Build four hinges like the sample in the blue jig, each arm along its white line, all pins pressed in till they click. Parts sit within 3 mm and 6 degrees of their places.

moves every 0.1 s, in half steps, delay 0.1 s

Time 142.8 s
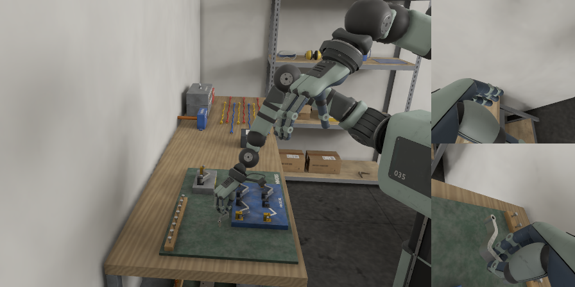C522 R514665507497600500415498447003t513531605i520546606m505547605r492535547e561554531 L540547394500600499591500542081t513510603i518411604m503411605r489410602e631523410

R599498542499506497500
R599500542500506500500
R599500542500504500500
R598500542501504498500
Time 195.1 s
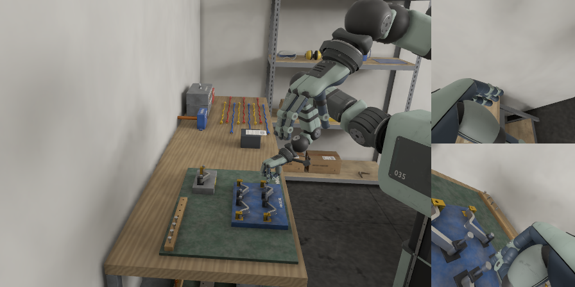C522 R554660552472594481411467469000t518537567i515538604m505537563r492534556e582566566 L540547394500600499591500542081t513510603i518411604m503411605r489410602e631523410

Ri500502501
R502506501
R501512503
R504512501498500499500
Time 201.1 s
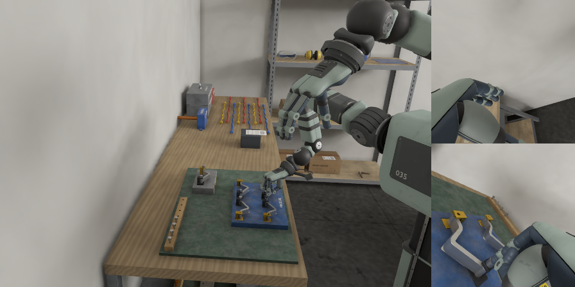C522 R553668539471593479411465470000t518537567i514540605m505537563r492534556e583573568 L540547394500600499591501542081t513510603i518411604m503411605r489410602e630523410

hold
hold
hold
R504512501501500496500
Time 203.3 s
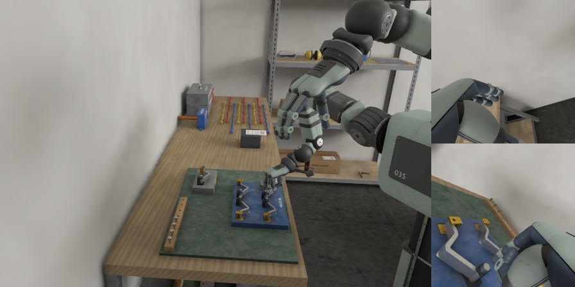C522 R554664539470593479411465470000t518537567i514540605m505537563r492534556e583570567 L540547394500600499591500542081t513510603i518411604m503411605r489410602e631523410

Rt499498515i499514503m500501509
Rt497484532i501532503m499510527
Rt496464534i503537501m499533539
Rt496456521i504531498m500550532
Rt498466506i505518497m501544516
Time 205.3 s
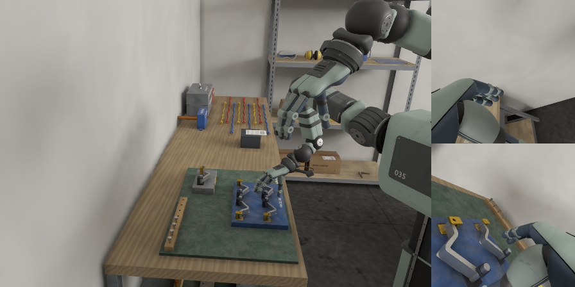C522 R554664539470593479411465470081t513489603i520589604m505590605r492534556e583570567 L540547394500600499591500542081t513510603i518411604m503411605r489410602e631523410

R447490482504500495500t500512501i500490501m500492500
R426494474505500491500t499512501i500490500m500490500e469464463
R413496469508500490500t499512500i500490499m500489500e462464453
R408498465508500490500t500512500i500490500m500489500e466468455
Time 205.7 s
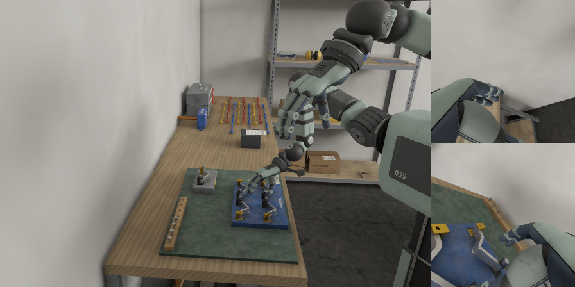C522 R543663535473595482410469469066t513502604i520579606m505582605r492534556e579564562 L540547394500600499591501542081t513510603i518411604m503411605r489410602e631523410

R408496467506500490500t500511500i500489500m500489500e468474456
R410494468506500490500t500511500i500489500m500489500
R410494468507500492500t500510500i500489500m500489500
R406496466507500492500t500508500m500488500
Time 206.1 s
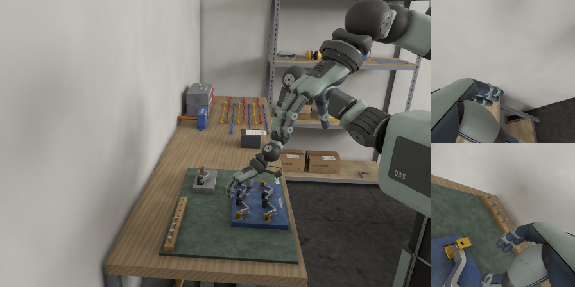C522 R520663527482598487408479467036t512517604i520564605m505566605r492534556e570558550 L540547394500600499591501542081t513510603i518411604m503411605r489410602e631523410

R408496467506502490500t500502500i500495500m500495500
R406494466506502490500t500502500i500496500m500495500
R408496467508500490500t500504499m500498499
R410496468508500490500t502517495i499491498m500492497r500500498
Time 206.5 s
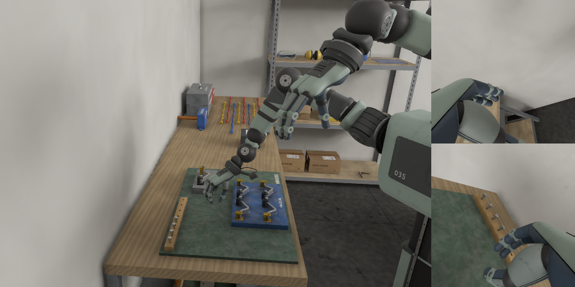C522 R501663520489599491407486466024t512521604i520557605m505558605r492534556e563559541 L540547394500600499591501542081t513510603i518411604m503411605r489410602e631523410

R410496468507500492500t500501500i500499500m500499500r500500499
R410500468507500492500t501508498i500495499m500496499r500500499
R417514470505500491500t499492502i501504501m500502502r500500501
R430528475505500493500
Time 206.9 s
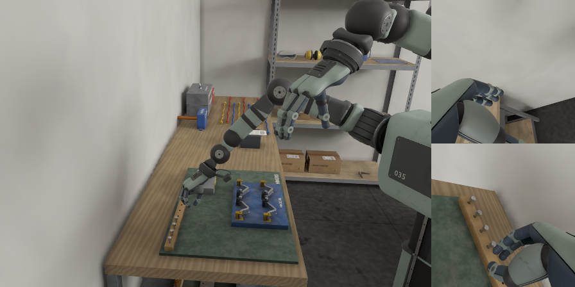C522 R481664513496600497406495466012t513529603i519553605m505554604r492534555e555566528 L540547394500600499591501542081t513510603i518411604m503411605r489410602e631523410

R456528485
R478520491502500501500
hold
R503498499
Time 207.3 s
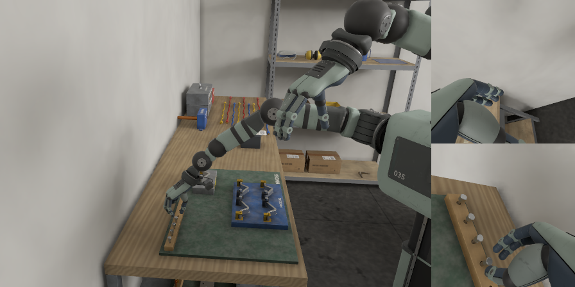C522 R469670509500600499406500465019t512524604i520556605m505555605r492534555e551581521 L540547394500600499591500542081t513510603i518411604m503411605r489410602e631523410

hold
hold
R502506501
R502516501500502500500t500501500i500498500m500498500
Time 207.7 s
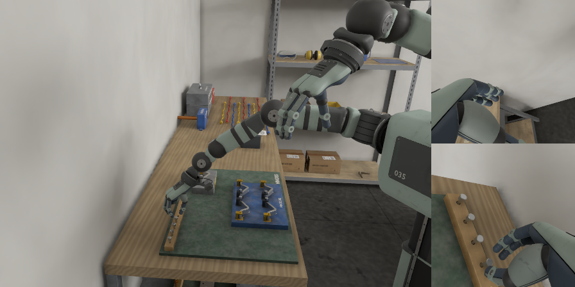C522 R470670509500600499406500465019t512523604i520556605m505555605r492534555e551581521 L540547394500600499591501542081t513510603i518411604m503411605r489410602e631523410

R503518499t500505500i500495500m500495500
R504516500i500495500m500495500
R504508500i500495500m500495500
Rt500504500i500495500m500496500
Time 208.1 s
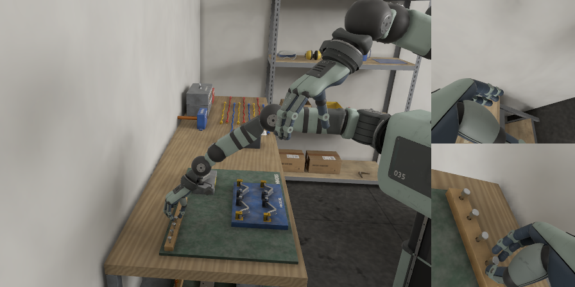C522 R469675509500600499406500466011t512527604i520551605m505551605r492534555e550585520 L540547394500600499591500542081t513510603i518411604m503411605r489410602e631523410

Rm500497500
Ri500499500m500499500
Rt501503499i499498499m500498499
Rt501508497i499496498m500496498r500500498
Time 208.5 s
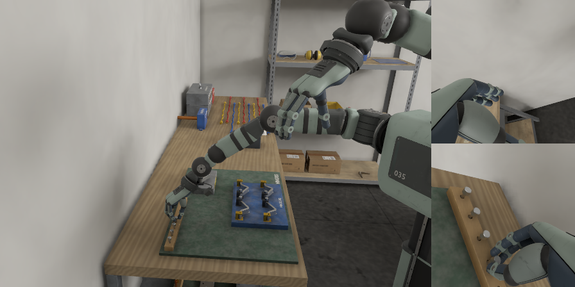C522 R469675509500600499406500466007t512529605i520548606m505548606r492534555e550585520 L540547394500600499591501542081t513510603i518411604m503411605r489410602e631523410

Rt501510496i499494498m500495497
Ri499495498r500500497
R504494500t501509497i499494498m499494498
R504482500r500500498
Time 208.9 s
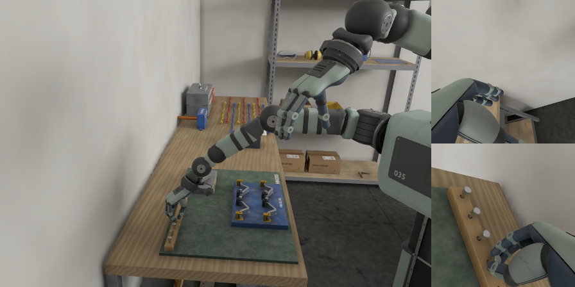C522 R469675509500600499406500466004t513530604i520548605m506547605r492534553e550585520 L540547394500600499591500542081t513510603i518411604m503411605r489410602e631523410

R504464500r500500498
R511438504m500496498r500500498
R525420512
R547426529t500510497r500500498
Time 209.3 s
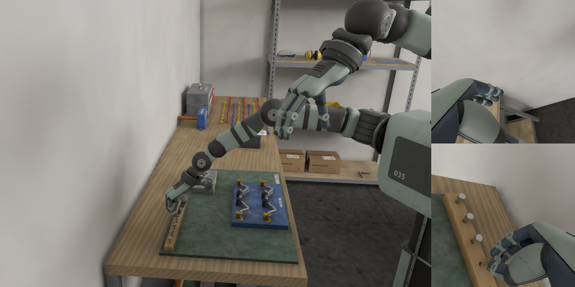C522 R470668510500600499406500466003t513530604i520547605m505546605r492534551e551577521 L540547394500600499591500542081t513510603i518411604m503411605r489410602e631523410

R568444547
R582470559
R588490561t501509497m500496498r500501498
R590500562
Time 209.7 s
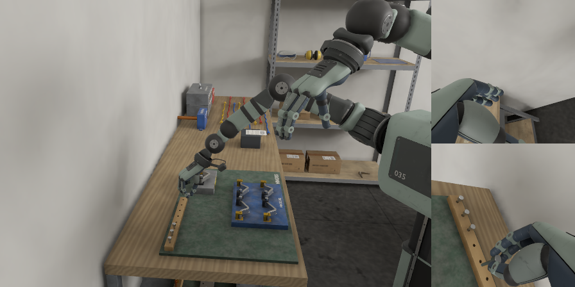C522 R483655519499600499406499466003t512531604i521547605m505546605r492534549e558559530 L540547394500600499591501542081t513510603i518411604m503411605r489410602e631523410

R588500561e543474557
R590498562e545478556
R590498562500500500500r500501499
R588498561
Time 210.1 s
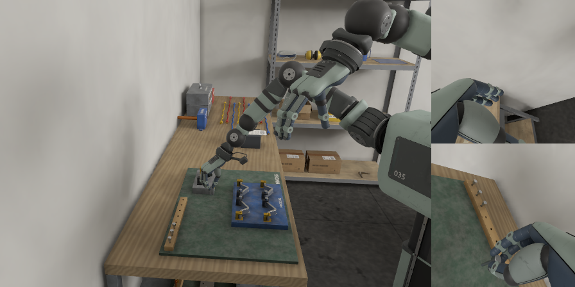C522 R504655535499600499406499467003t512531604i521547605m505546605r492535547e571551545 L540547394500600499591500542081t513510603i518411604m503411605r489410602e631523410

R587500563
R589502564500500500500e520488514
R589502564e503492497
R587500563500500500500e497500497
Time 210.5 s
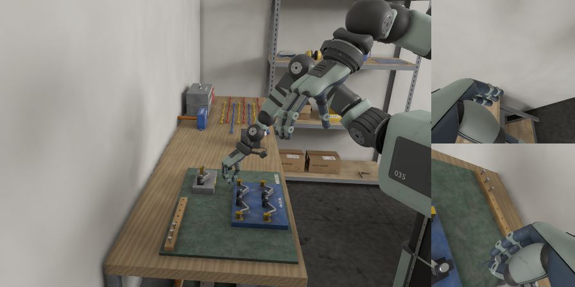C522 R520656548499600499406498467003t512531604i521547605m505546605r492536547e576548549 L540547394500600499591501542081t513510603i518411604m503411605r489410602e631523410

R587498563e503508510
R588498566e514512525
R589502564e512522530
R584512560499500502500e505534532
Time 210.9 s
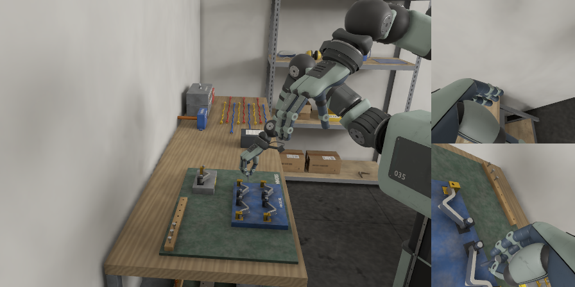C522 R539655562498600499406498467003t512531604i521547605m505546605r492536547e578548551 L540547394500600499591500542081t513510603i518411604m503411605r489410602e631523410

R576520555e508544540
R554522538
R533520521
R516512508
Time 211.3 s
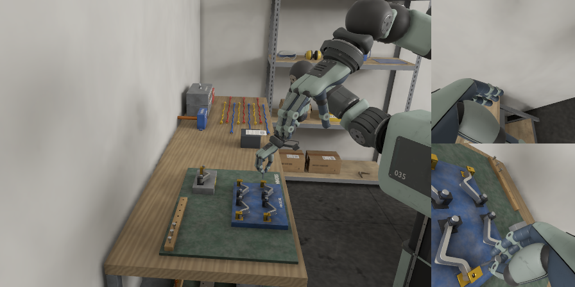C522 R554659574498600499406497467003t512531604i521547605m505546605r492536547e579556558 L540547394500600499591501542081t513510603i518411604m503411605r489410602e631523410

hold
hold
hold
hold
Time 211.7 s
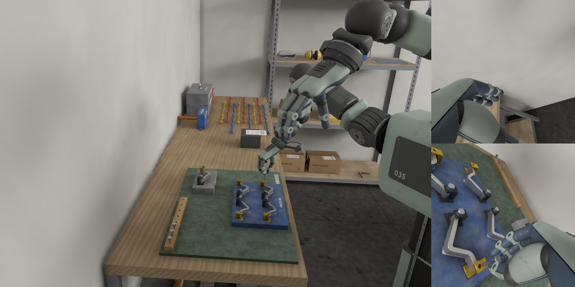C522 R556661575498600499406498467003t512531604i521547605m505546605r492536547e580557560 L540547394500600499591500542081t513510603i518411604m503411605r489410602e631523410

hold
R502498501
hold
hold
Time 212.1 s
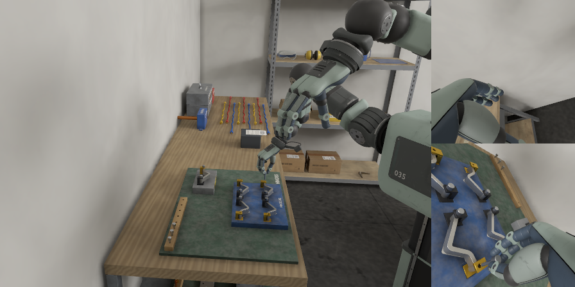C522 R556661576498600499406498467003t512531604i521547605m505546605r492536547e580557560 L540547394500600499591501542081t513510603i518411604m503411605r489410602e631523410

R503500499498500499500
R502504501498498499500
R502508501
R503508499t502509497i498493498
R503508499
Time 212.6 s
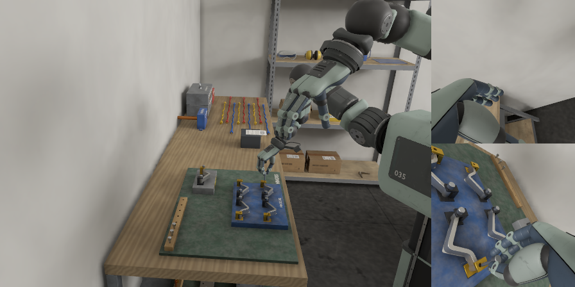C522 R555662576498600498406498466003t512531604i521547605m505546605r492536547e580559561 L540547394500600499591500542081t513510603i518411604m503411605r489410602e631523410

R503506499
hold
hold
R503498499
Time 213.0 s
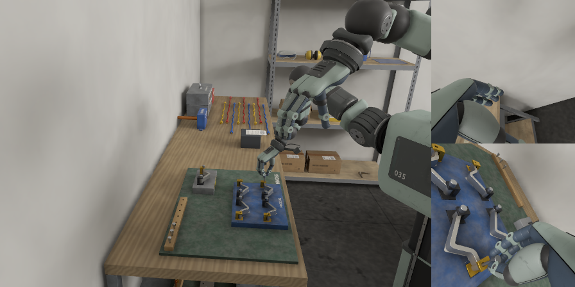C522 R555664576498600498406498466003t513531604i520547606m505546605r492536547e580560561 L540547394500600499591500542081t513510603i518411604m503411605r489410602e631523410

hold
R503500499t501507498i498495498m500497499
R503502499t500502499i499498499m500499499
R503506499t500499500i500501500m500501500
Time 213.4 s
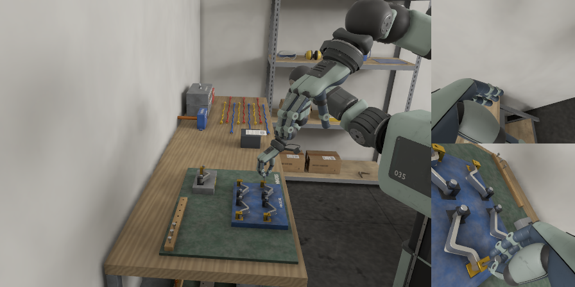C522 R555664576498600498406498466004t513530604i520548606m505547605r492536547e580560562 L540547394500600499591500542081t513510603i518411604m503411605r489410602e631523410

hold
Ri500501500m500501500
Rt500499500i500501500m500501500
Rt500497500i500503500m500503500
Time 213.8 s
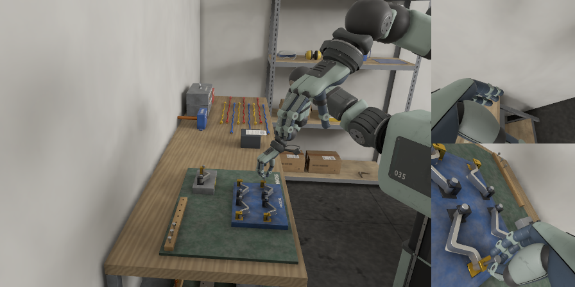C522 R555665576498600498406498466007t512529604i520549606m505548605r492536547e580561562 L540547394500600499591501542081t513510603i518411604m503411605r489410602e631523410

Rt500495500i500504500m500505500
Rt500497500r500500501
Ri500503500m500503500r500499504
R503496499m500502500r500498505
